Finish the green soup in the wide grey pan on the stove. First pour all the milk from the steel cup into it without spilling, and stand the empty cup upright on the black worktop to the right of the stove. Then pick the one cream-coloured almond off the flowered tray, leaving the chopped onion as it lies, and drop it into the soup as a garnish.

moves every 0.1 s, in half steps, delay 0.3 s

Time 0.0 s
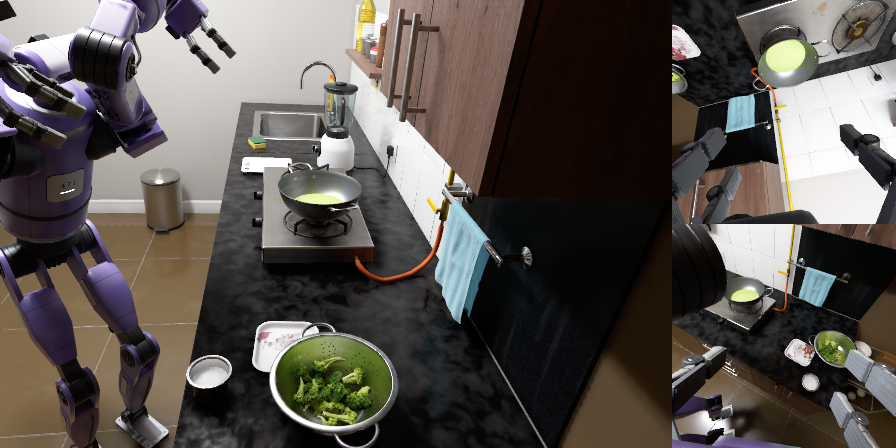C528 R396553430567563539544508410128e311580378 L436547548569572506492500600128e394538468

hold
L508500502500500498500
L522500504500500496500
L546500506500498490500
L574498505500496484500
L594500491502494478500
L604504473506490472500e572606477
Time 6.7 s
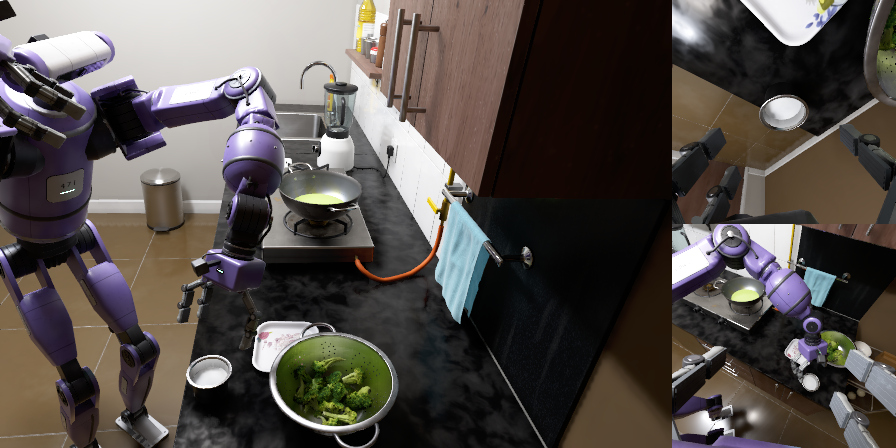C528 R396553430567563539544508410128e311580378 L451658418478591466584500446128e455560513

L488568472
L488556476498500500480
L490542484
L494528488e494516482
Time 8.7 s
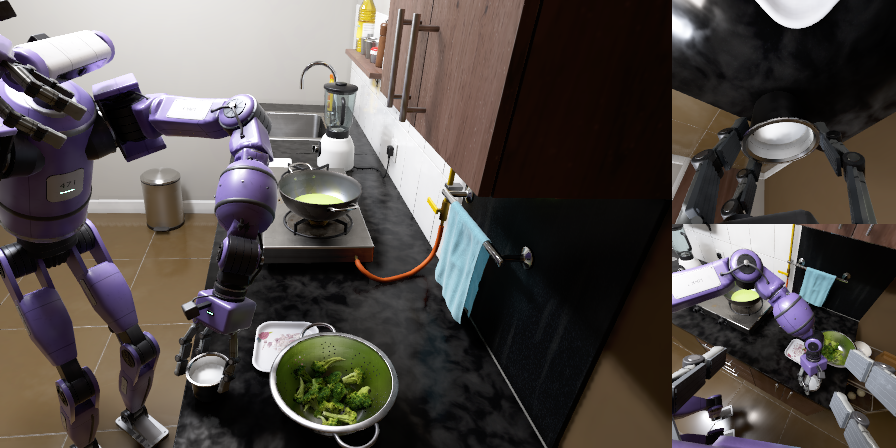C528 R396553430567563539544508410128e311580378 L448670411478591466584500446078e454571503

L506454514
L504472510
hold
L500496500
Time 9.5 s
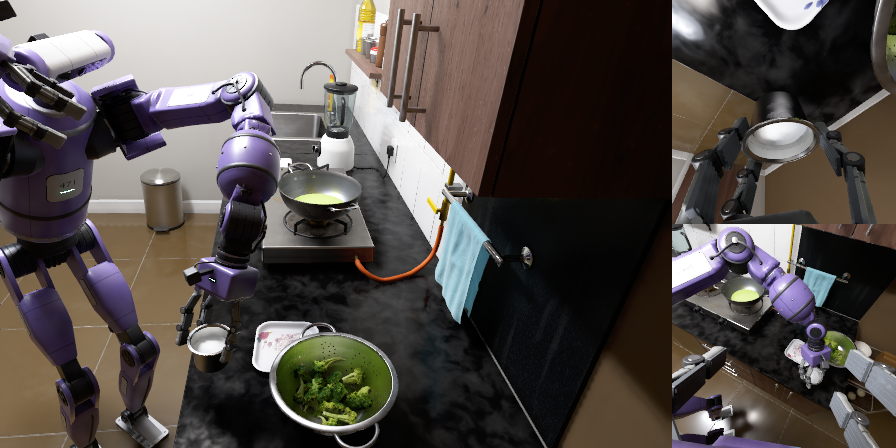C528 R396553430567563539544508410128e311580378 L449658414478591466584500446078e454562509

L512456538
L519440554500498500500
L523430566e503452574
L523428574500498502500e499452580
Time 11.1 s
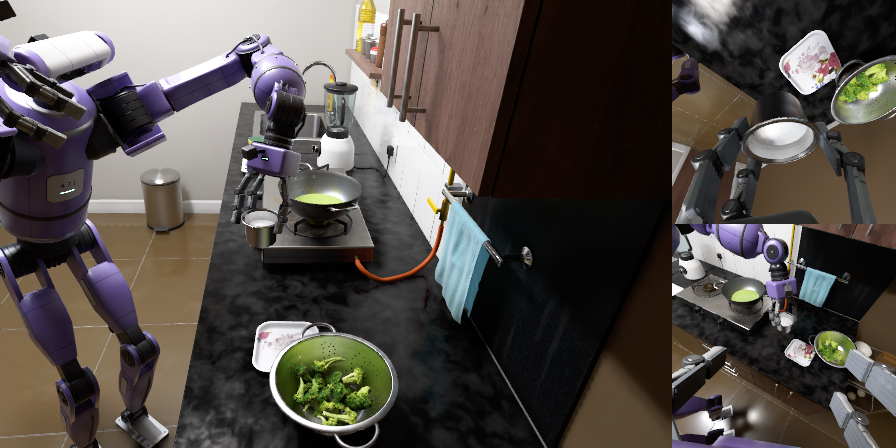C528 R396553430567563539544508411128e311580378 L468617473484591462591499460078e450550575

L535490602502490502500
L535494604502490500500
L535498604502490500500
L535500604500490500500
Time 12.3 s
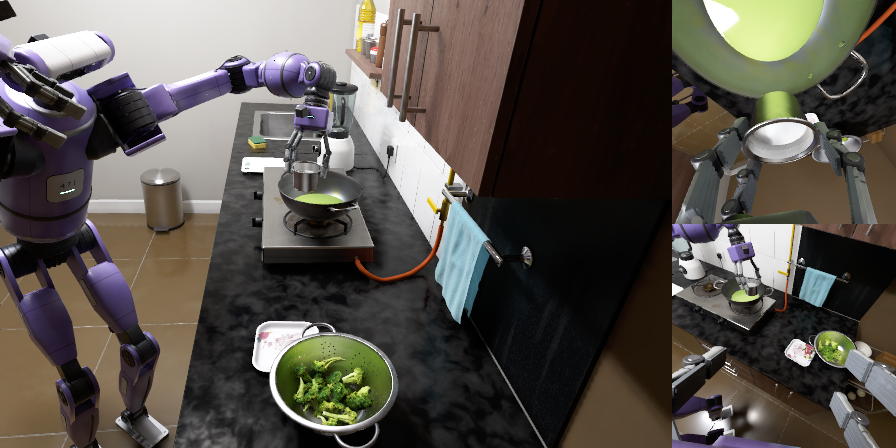C528 R396553430567563539544508410128e311580378 L490613541492591460598500480078e428571614

L529504586508496500500
L525510578514498498500
L523514568520498496500
L523518562524498496500
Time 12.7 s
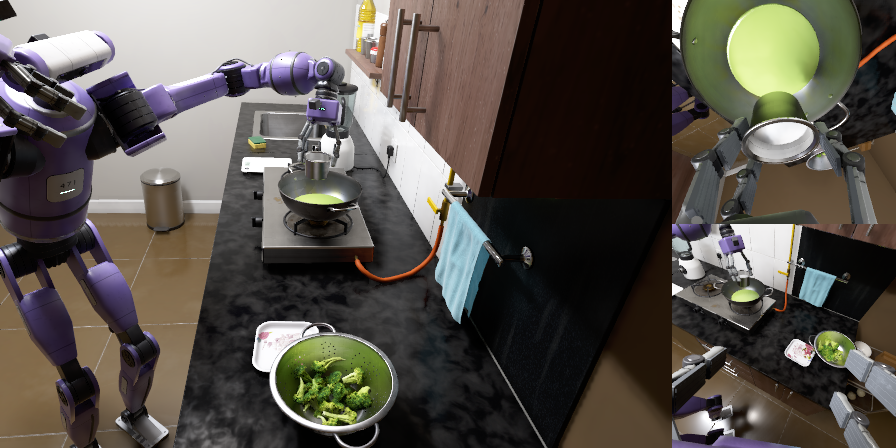C528 R396553430567563539544508410128e311580378 L498614563493592462599500483078e425574617

L519520552528500496500
L516518542530502496500
L512514522532508494500
L510510504532514494500
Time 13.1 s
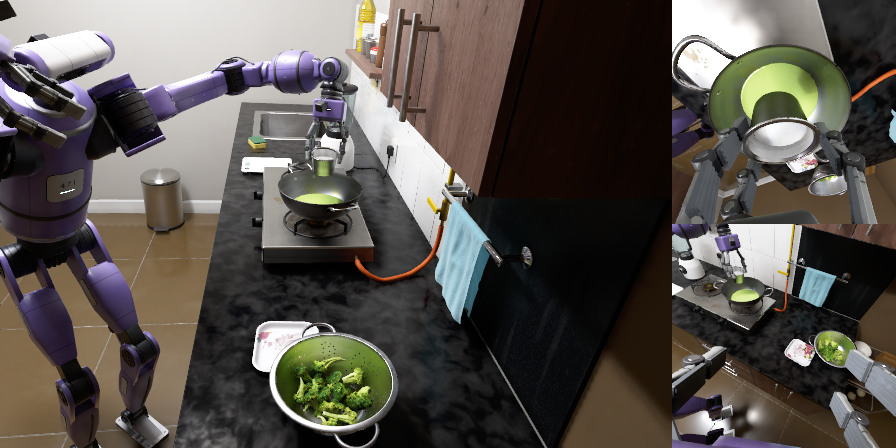C528 R396553430567563539544508410128e311580378 L502618576496598479599500484078e425572616

L510506494532516492500
L508506494532516492500
L506504494532518492500
L506504494530518490500
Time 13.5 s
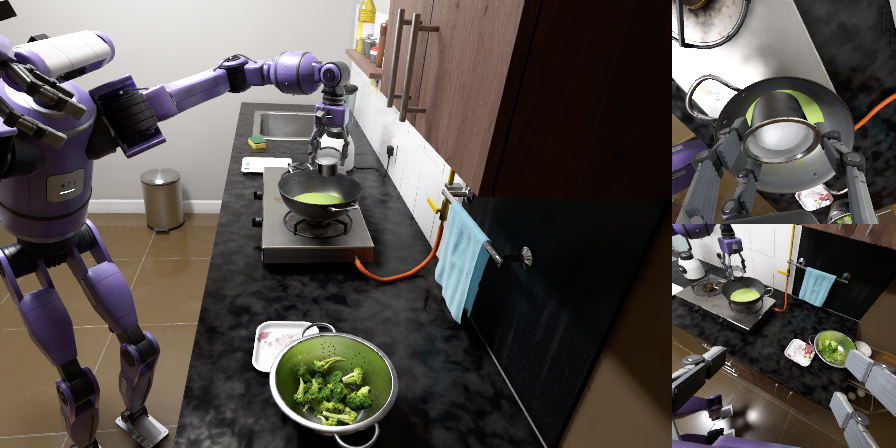C528 R396553430567563539544508410128e311580378 L504620577500600500597500475078e428569613

L506506492528516490500
L504506492526514490500
L504502492526514490500
L504498492524514488500
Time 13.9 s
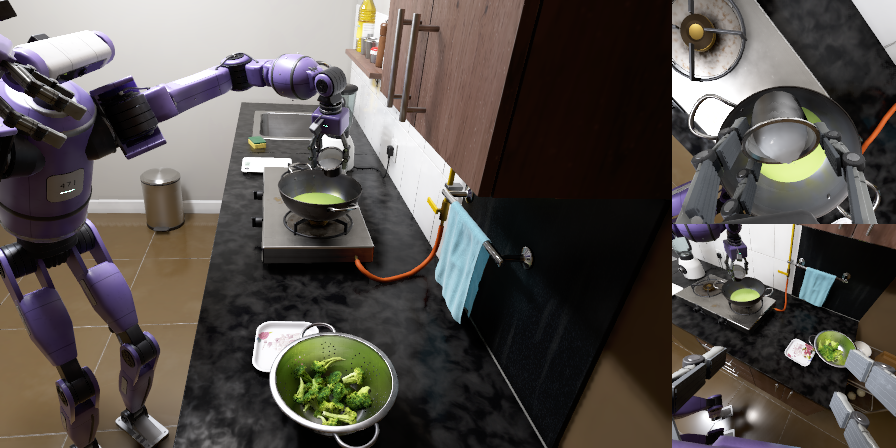C528 R396553430567563539544508410128e311580378 L506622576510596525592500462078e431567610

L504496492524514488500
L502492492524514488500
L502492492524514486500
L502494490524514486500
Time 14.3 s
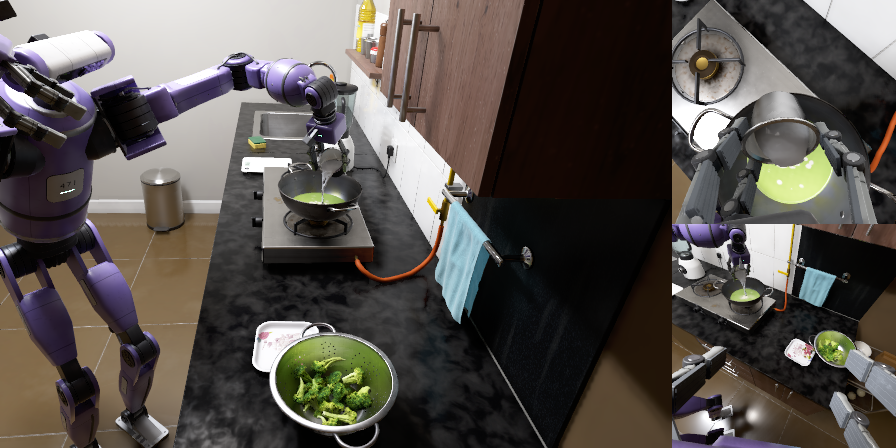C528 R396553430567563539544508410128e311580378 L507622574521590539588500453078e433566609

L502494490524514486500
L500494490524514486500
L500494492522516484500
L498492492522516484500
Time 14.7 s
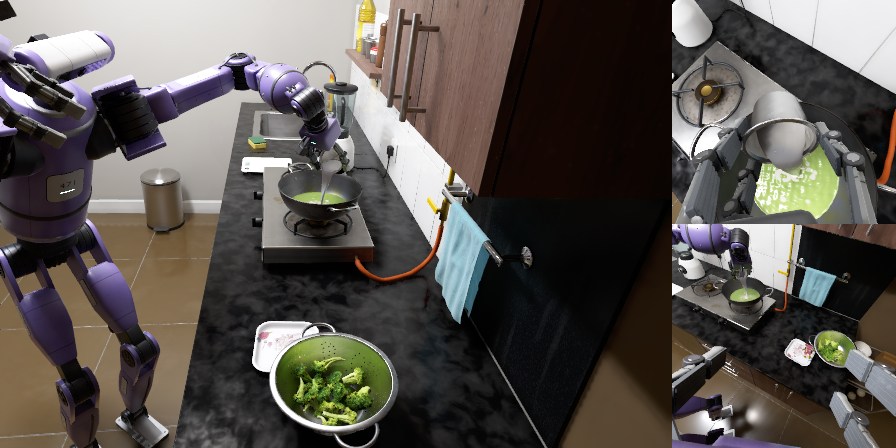C528 R396553430567563539544508410128e311580378 L507621572535578551583500444078e434566607

L498492492522514482500
L498490490520514482500
L498490490520514482500
L498488492520514480500
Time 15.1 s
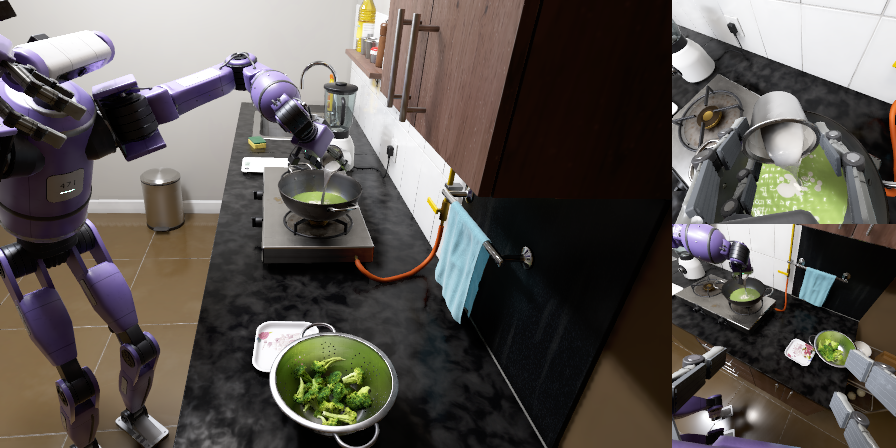C528 R396553430567563539544508410128e311580378 L507619570553561559574500433078e435566607

L498488490522514478500
L496488490522516478500
L494490490520518476500
L494490492518516476500
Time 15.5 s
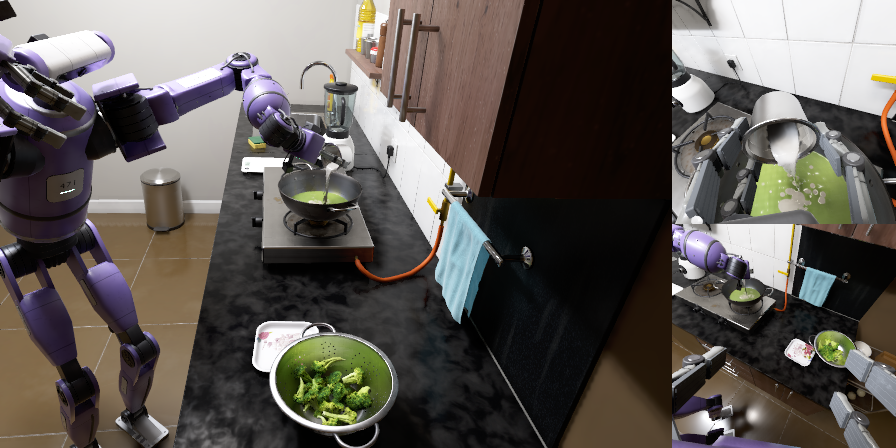C528 R396553430567563539544508410128e311580378 L506616568568542560566500425078e435566606

L494492492516512480500
L496494492512510484500
hold
L500500500502502498500
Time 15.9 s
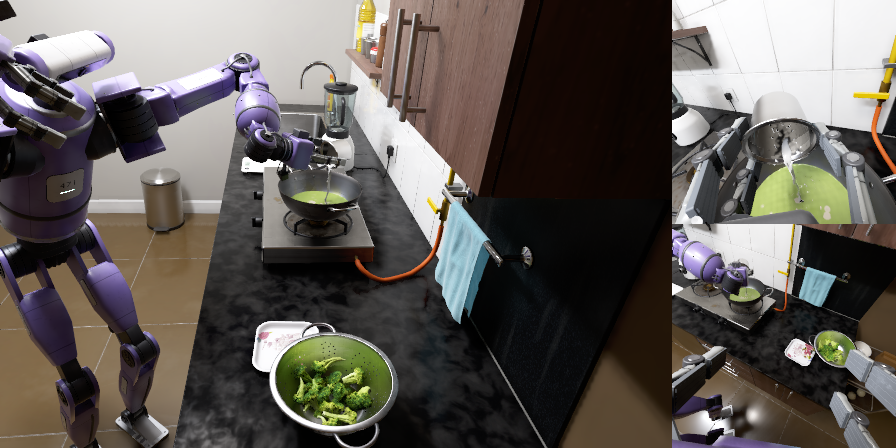C528 R396553430567563539544508410128e311580378 L505614566579524556558500419078e436566606

hold
hold
L500500500496500506500
L500500500492500512500
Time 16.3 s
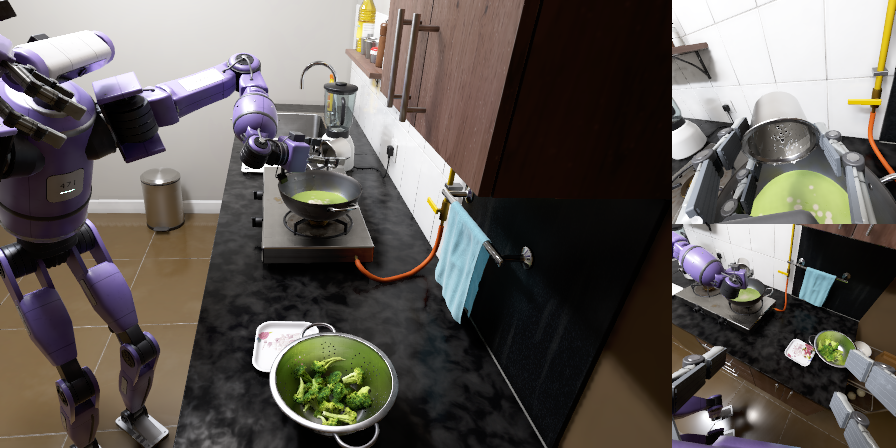C528 R396553430567563539544508410128e311580378 L505614566581519555556500417078e436567606

L500500500490500514500
L500500498488500516500
L498500496488500518500
L498500496486500520500
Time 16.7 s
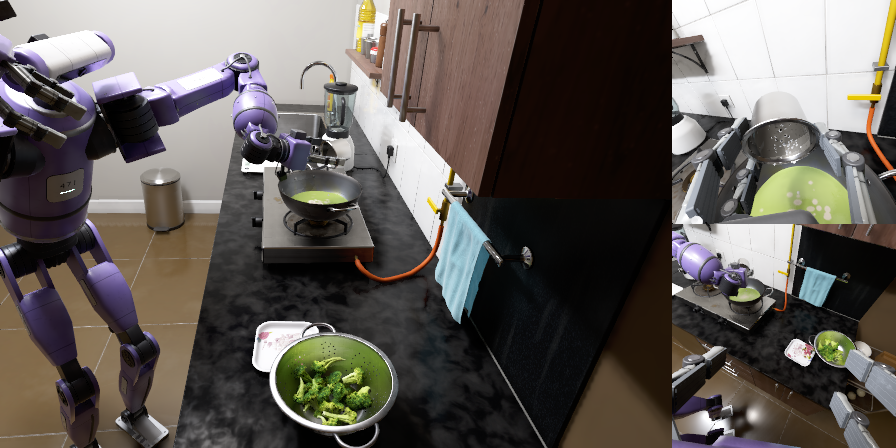C528 R396553430567563539544508410128e311580378 L505614566580528554556500417078e434566608

L500500498484500524500
L498502498480500528500
L498500494480500530500
L498498492480500530500
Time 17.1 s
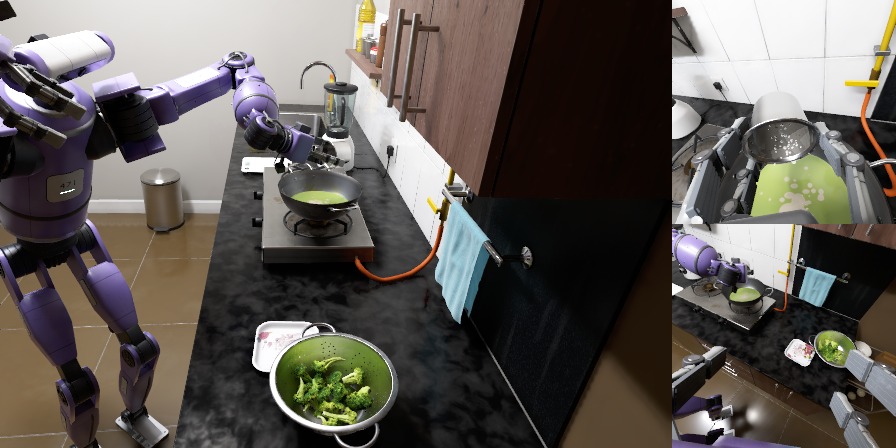C528 R396553430567563539544508410128e311580378 L505614565574546550556500417078e430566611

L498500490480500528500
L496500490480500528500
L496498488480500530500
L496496484480498530500
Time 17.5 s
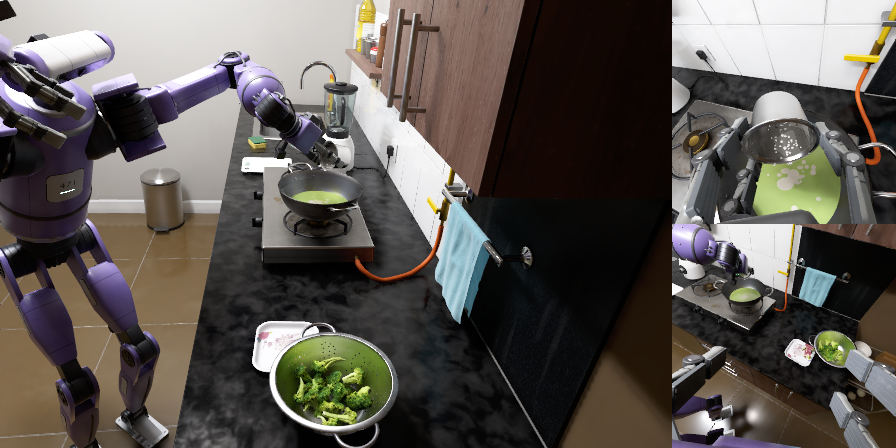C528 R396553430567563539544508410128e311580378 L504614563559571540556500417078e428566613

L494496478480496528500
L492494472480496528500
L492492464480494524500
L490492454482490522500
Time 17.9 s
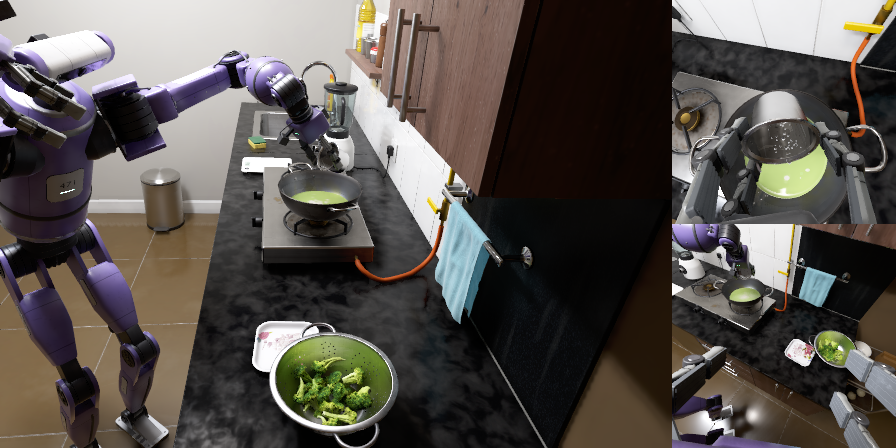C528 R396553430567563539544508410128e311580378 L503614559540587528558500418078e430565611

L483494432486484518500
L481496410486480516500
L479498398486478516500
L477500396484476516500e543480436
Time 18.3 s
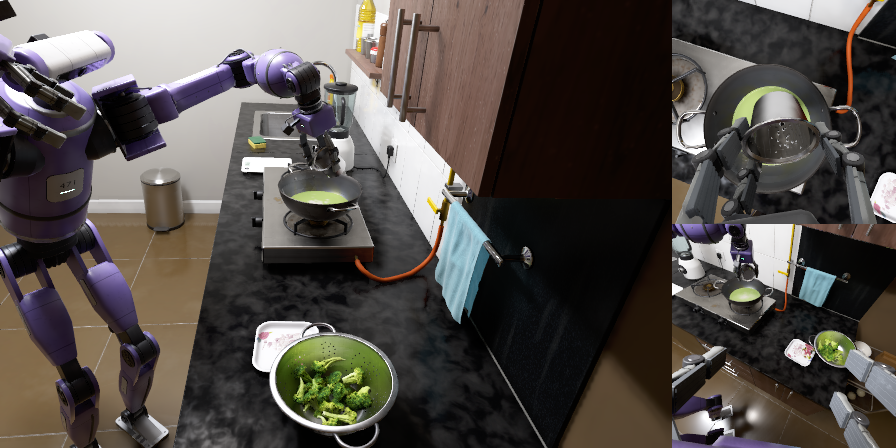C528 R396553430567563538544508410128e311580378 L500612549524595520564500423078e436563604

L477500396484474514500
L477498396482474512500
L477506398480476512500
L479514398480476512500
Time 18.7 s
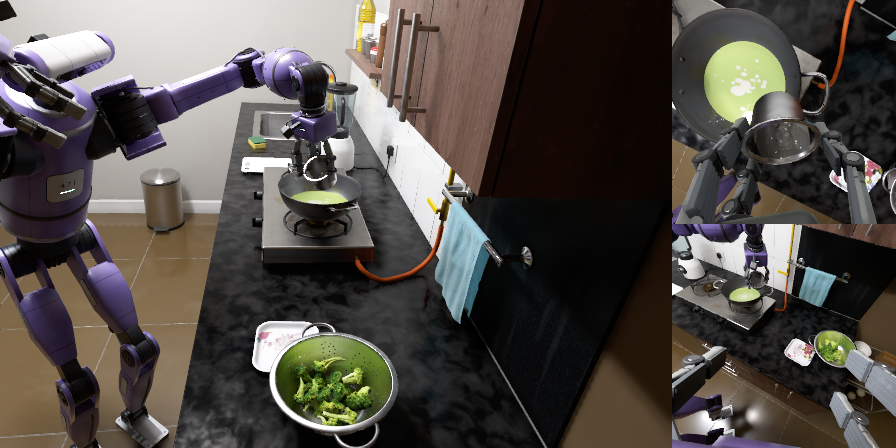C528 R396553430567563539544508410128e311580378 L495612527510599512577500436078e446559591

L481530402480474512500
L481544408480474510500e518502464
L483562420478474508500e514510476
L485576432476476508500e510516488
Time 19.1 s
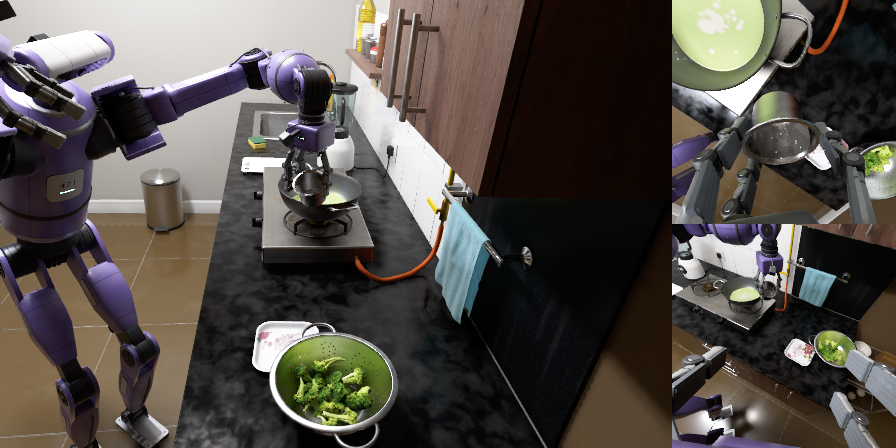C528 R396553430567563538544508410128e311580378 L490617502498600498589501455078e452559579

L490592450476476506500
L494598464476474504500
L496602478476474504500
L498604486476474504500
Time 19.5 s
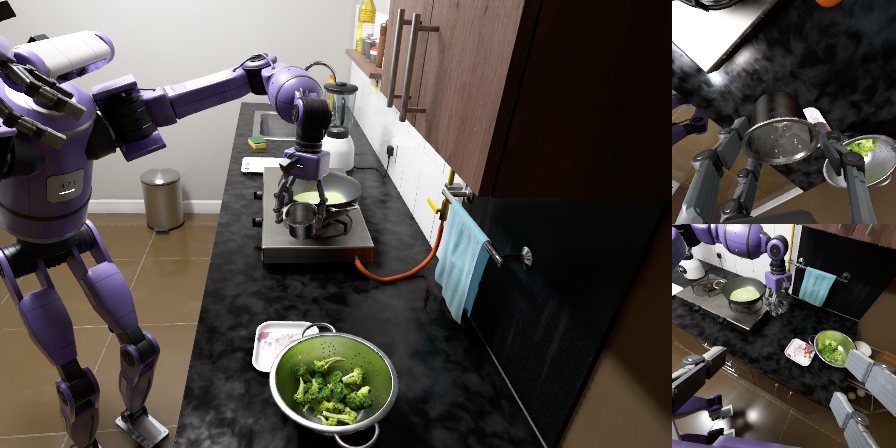C528 R396553430567563539544508410128e311580378 L487631489494598483595500470078e455562575

L500606494476474502500
L500604500478476500500e500526514
L502596504486486500500
L500582504
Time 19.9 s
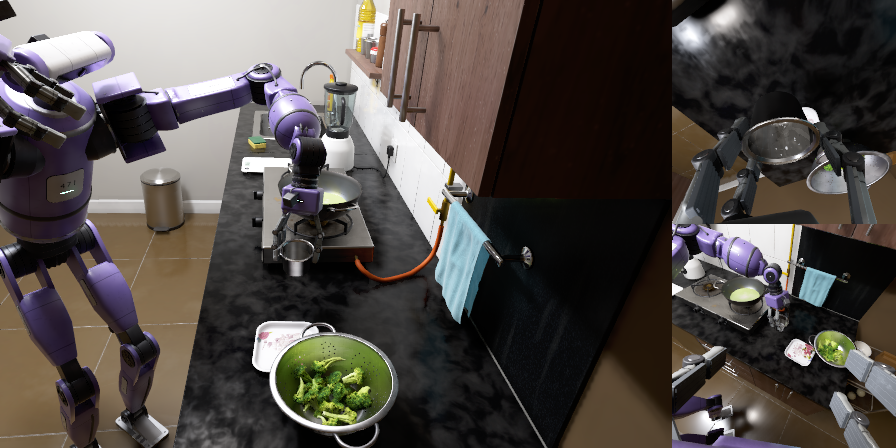C528 R396553430567563539544508410128e311580378 L487657484497593464600500492078e456569578

L500564504
L500544502500500498500
L502526502
L500516502500500500523
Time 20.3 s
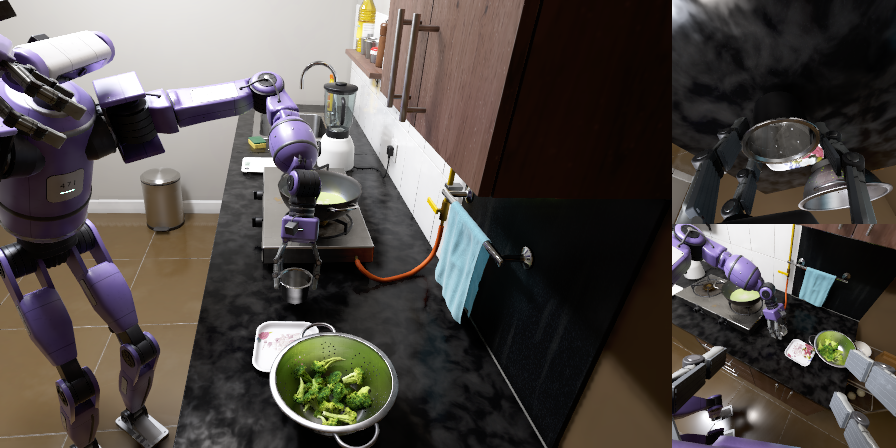C528 R396553430567563539544508410128e311580378 L487673484498592460600500496078e457575576

hold
L500502500
hold
hold
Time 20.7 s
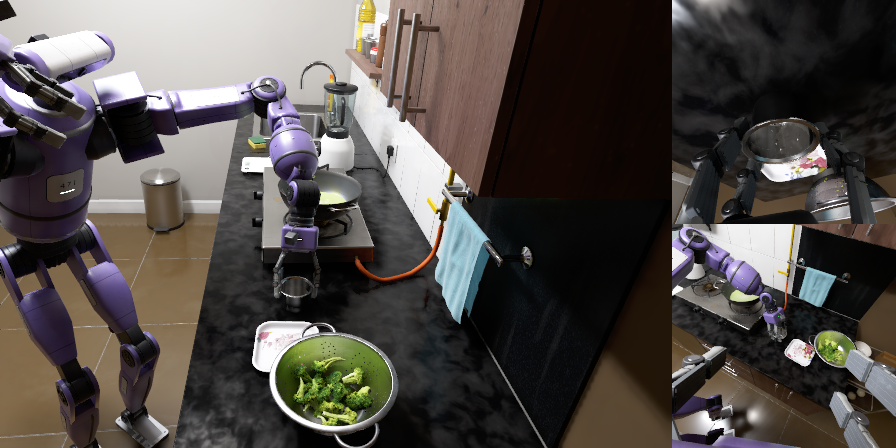C528 R396553430567563539544508410128e311580378 L487676485498591460600500497078e458577575

hold
hold
hold
L500488504
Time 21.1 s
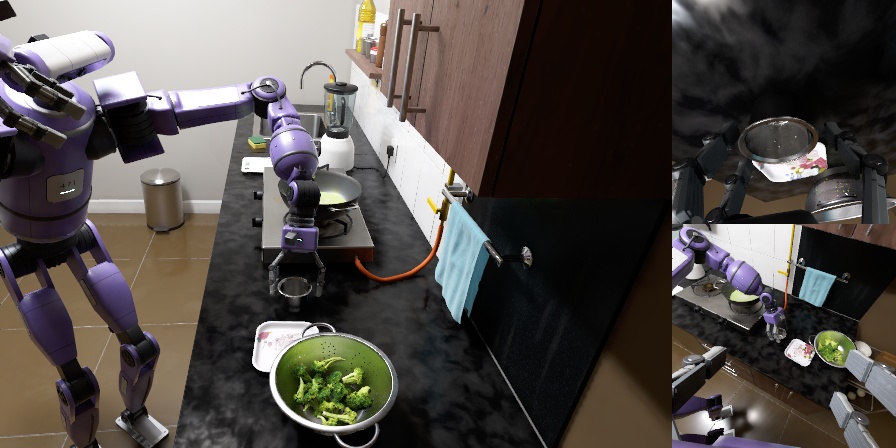C528 R396553430567563539544508410128e311580378 L487676485498591460600500496101e458577575

L500472510500502500507
L500454514506514500500
L500444516512530502515
L498440508520550502500
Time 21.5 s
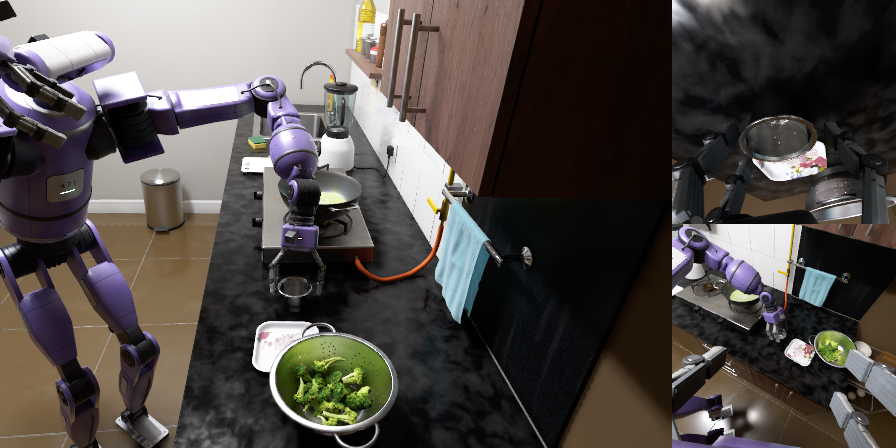C528 R396553430567563539544508410128e311580378 L487674486498592460600500496101e457575577

L496442496528564500517e517484444
L496456472530570496500e525486414
L494472452530572492505e527494394
L493488442530572488500e523498384
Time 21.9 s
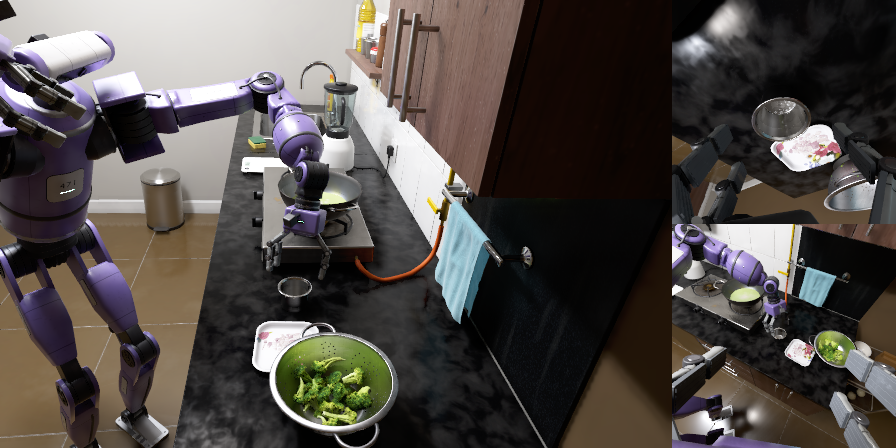C528 R396553430567563539544508410128e311580378 L486661488487596476593503463123e458572573

L495496438528570484500e515498384
L495504438524570482500e507496392
L497508438522570478500
L503514438518570474500
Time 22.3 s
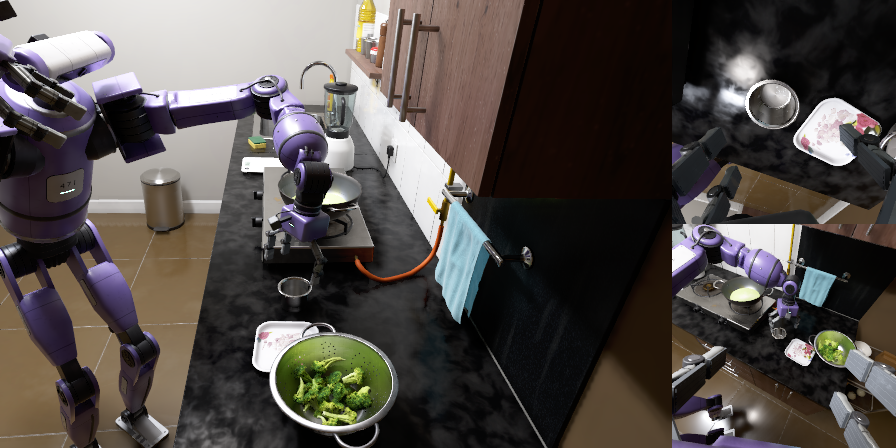C528 R396553430567563539544508410128e311580378 L485657476490599503561509421128e463571549

L507520440514570474500
L511530446510570472500e493506444
L516538452506570470500e494502462
L518544458502564472500
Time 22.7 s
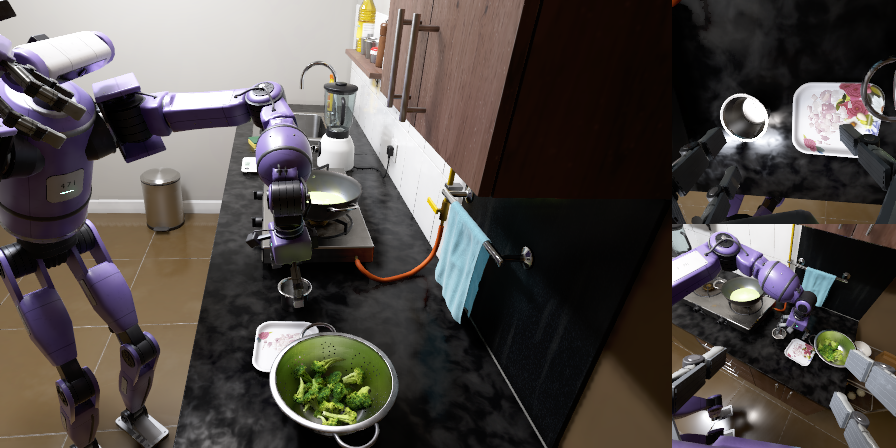C528 R396553430567563539544508410128e311580378 L486660463513598517514515402128e462572530

L520548464498554478500
L520554468498532486500
L520554472
L516544478
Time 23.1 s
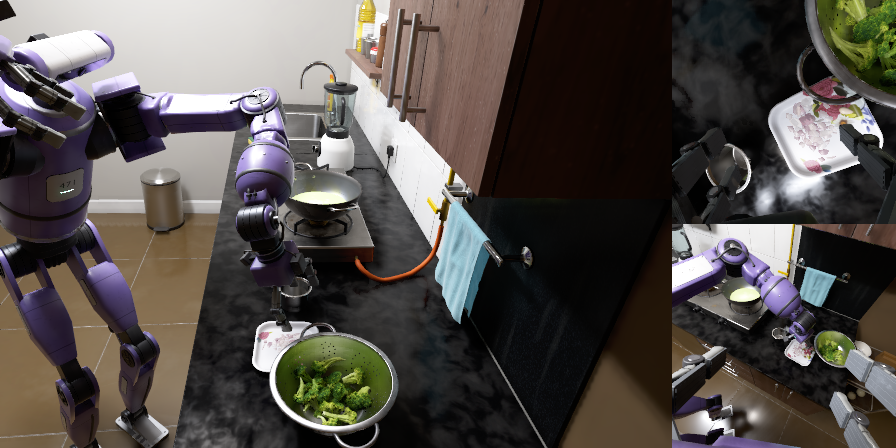C528 R396553430567563539544508410128e311580378 L490669453538592507471520406128e461574524

L512530486498500500500
L506514494
hold
hold
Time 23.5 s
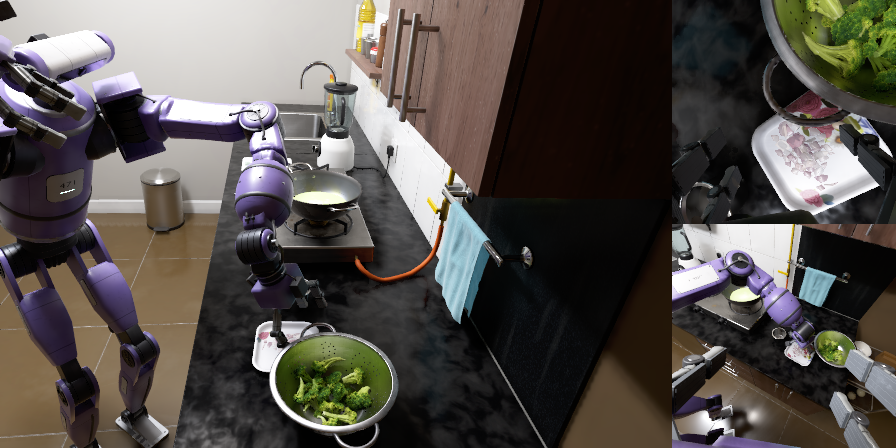C528 R396553430567563539544508410128e311580378 L493679448541591505467520408128e461581519

hold
L516510498496496484500
L526520496492492468500e496510482
L516524498494496476500e496510482
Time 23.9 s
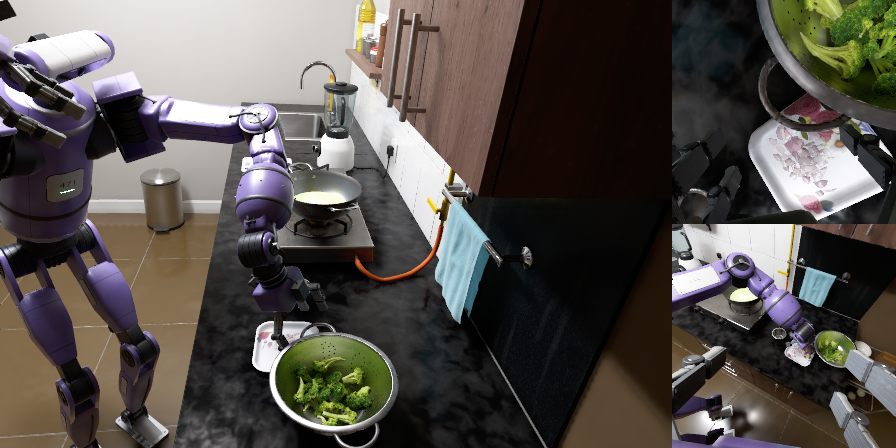C528 R396553430567563539544508410128e311580378 L493679448541591505467520408128e461582519

L506518498
L502512498
L498512502
L492506504500500504500
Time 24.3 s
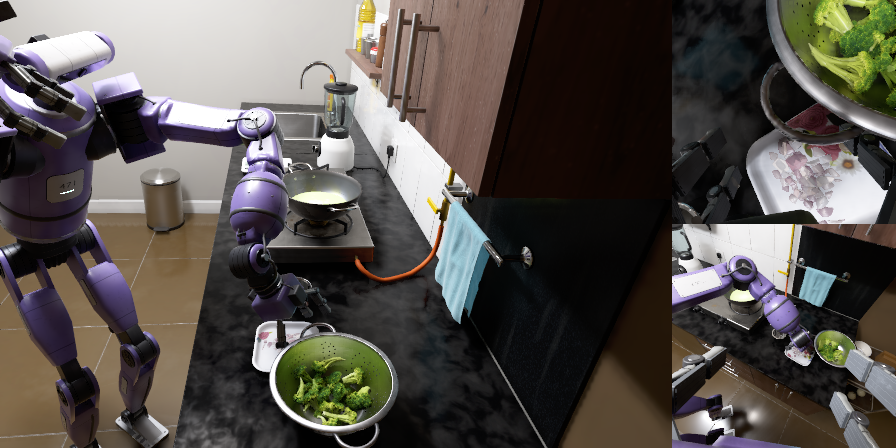C528 R396553430567563539544508410128e311580378 L497683448554584503473520406128e460584516

L484504508502498508500
L476502512504490514500
L466502514504480520500
L460502514502462516500
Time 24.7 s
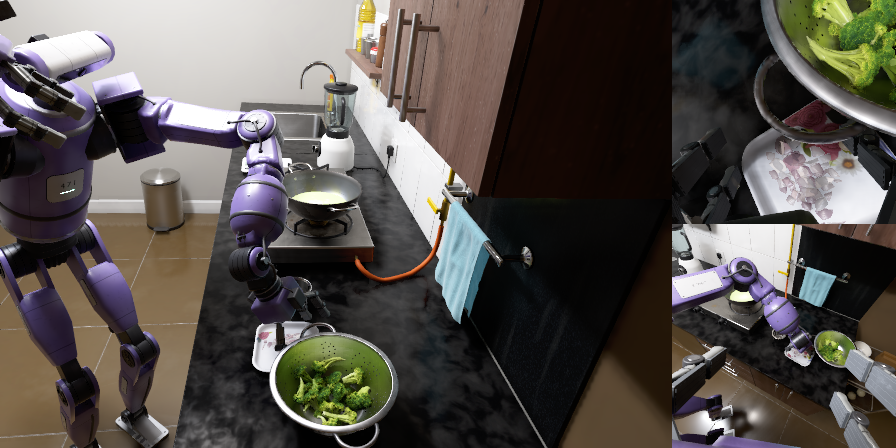C528 R396553430567563539544508410128e311580378 L495685448552586503473520406128e461585516

L456502514500446510500e492506474
L454502510500438508500e490510470
L454500504500436508500e488510470
L454502500498436506500
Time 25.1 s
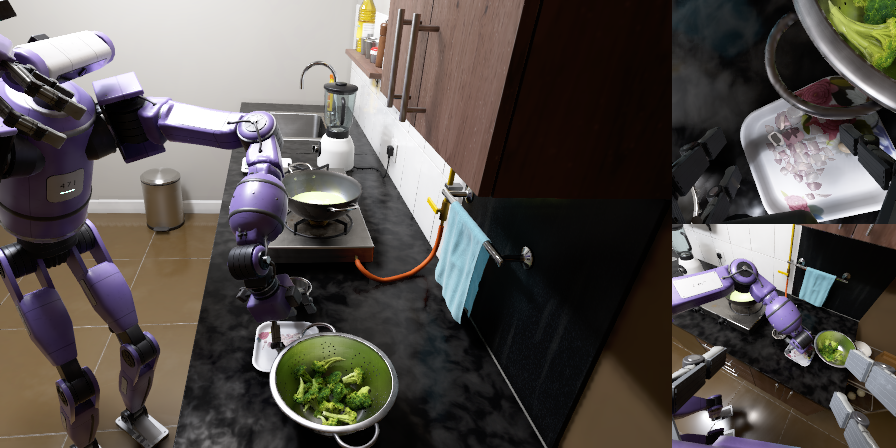C528 R396553430567563539544508410128e311580378 L487685452539591517497519402128e460586514

L456500494498438504500
L458502490500446504500
L466500488500456502500
L474500488500474500500
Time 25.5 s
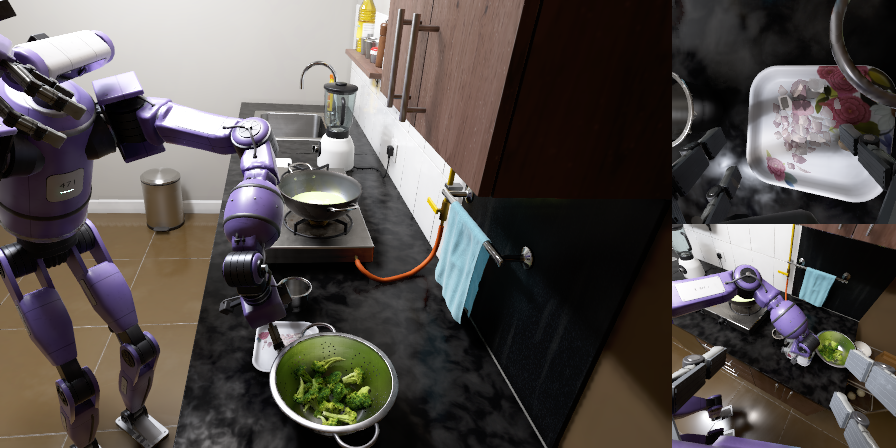C528 R396553430567563539544508410128e311580378 L477685452523592531543519412128e457589507

L482498488500490500500
L490486492
L500474498500502500460e502480504
L502468500498510500460e506472514
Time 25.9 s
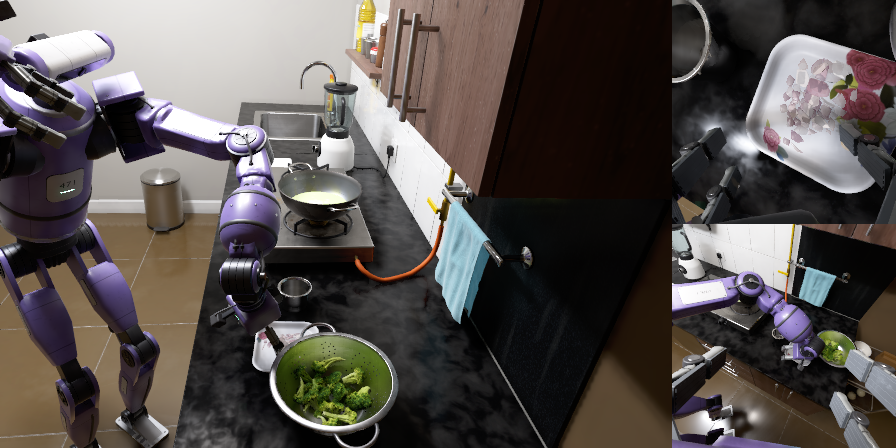C528 R396553430567563539544508410128e311580378 L470685449515593535561519423128e455591503

L500472500496518502460e508474520
L502480496492530504500e510476524
L502494492490542508500e510482526
L504500488490548510460e510490526
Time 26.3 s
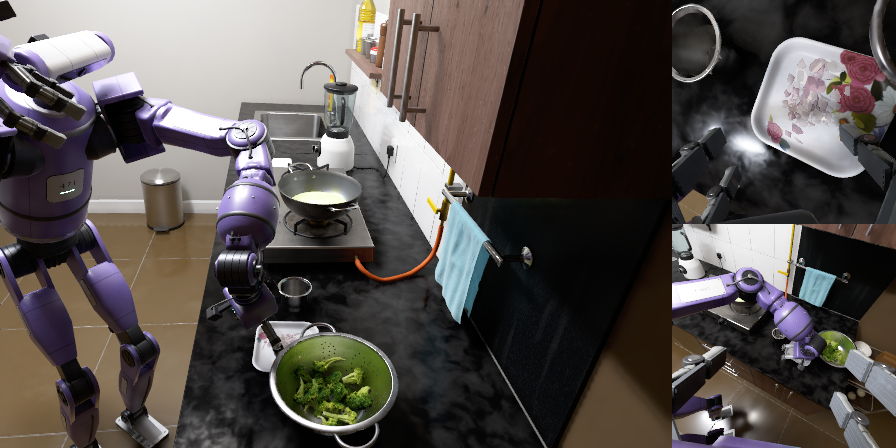C528 R396553430567563539544508410128e311580378 L471679449517593532555518419128e457586506

L508500482490552510460
L510502478490556510460
L512500472490558512460
L512502472492558514460
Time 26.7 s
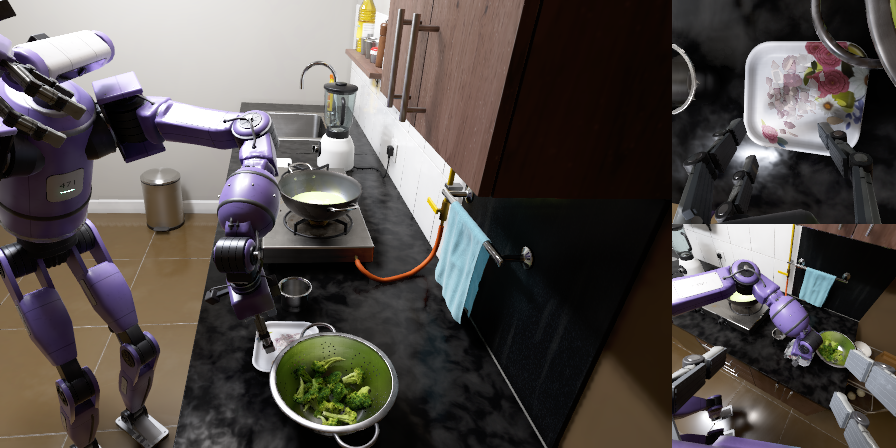C528 R396553430567563539544508410128e311580378 L472678446519596519522514404088e459584511

L512502470494558516460
L512504472496558516476
L510508474496558516500e500516498
L506510480498556514500e498514494
